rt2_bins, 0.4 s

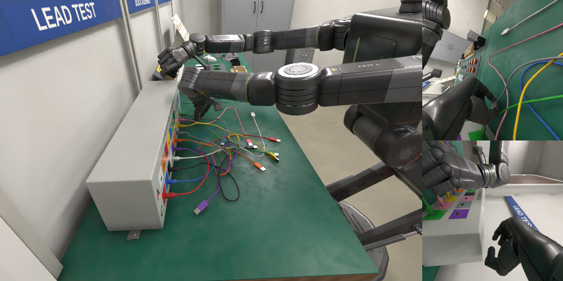R 734 -198 173, 80 29 -52, -9 92 38, 6, tips 17 31 106, 18 62 108, 6 43 74, -10 40 66, -21 39 59. L 597 -144 22, 33 -25 -91, 61 80 0, 3, tips 14 -34 124, 16 -59 126, 7 -44 64, -10 -41 57, -21 -41 52. Base. Camera 572 622 431, -2 -83 -56, -100 4 -2

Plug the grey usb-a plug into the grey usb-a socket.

0 128 128 128 128 128 128 239 128 128 128 128 128 128 128 128 128 128 128 128 128 128 128 124 126 155 128 128 128 255 128 128 128 128 128 128 128 127 127 127 127 127 128 127 127 128 128 128
